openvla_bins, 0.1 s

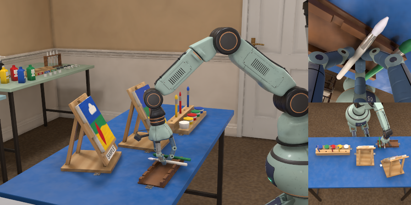R 45 226 1431, 20 96 18, 35 -24 90, 10, tips 0 -18 146, 8 6 145, -8 6 145. Base. Camera 608, -1 -97 -25

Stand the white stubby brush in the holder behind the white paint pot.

128 124 127 128 128 128 0 128 128 128 128 128 128 128 128 128 128 128 128
